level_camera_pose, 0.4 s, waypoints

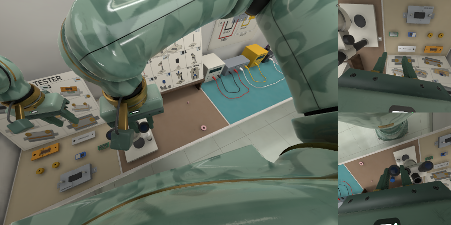R -70 282 129, 1 100 -2, -94 1 -33, 28. L -359 356 180, -1 100 1, -98 -1 -21, 41. Base. Camera 605, 0 85 52, 100 0 0
R483571282501600498406501467028 L410589295499600501402499479041 B500500500

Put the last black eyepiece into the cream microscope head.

R475571282500600500408500461019
